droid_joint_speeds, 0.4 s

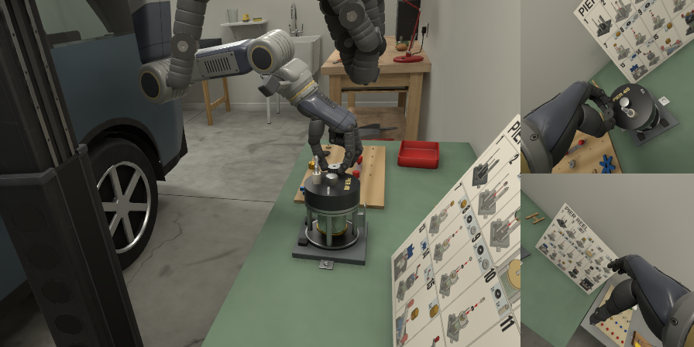R joints 92 49 -53 120 61 -100 1, 368 -393 1248, 0 0 -100, 100 0 0, 96, tips 15 -12 123, 21 106 124, 4 106 125, -13 107 122, -28 104 102. L joints -26 5 -3 93 -9 -62 15, 449 16 992, 0 0 -100, -96 28 0, 17, tips 14 -31 124, 24 -62 125, 6 -62 125, -10 -40 59, -21 -40 54. Torso joints 817. Base. Camera 389 -649 1288, -11 90 -42, 99 8 -8

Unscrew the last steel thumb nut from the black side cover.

[0.00, 0.00, 0.00, 0.00, 0.00, 0.00, 0.00, 0.00, 0.000, 0.000, 0.000, 0.000, 0.000, 0.000, 0.000, 0.000, 0.000, 0.000, 0.000, 0.000, 0.000, 0.000, 0.000, -0.57, 0.40, 0.07, -0.45, -0.99, -0.95, 2.21, 0.98, 0.000, 0.000, 0.000, -0.001, 0.003, -0.002, 0.000, 0.000, 0.000, 0.000, -0.001, -0.002, -0.001, -0.003, -0.006, -0.001, 0.000, 0.000, 0.000]
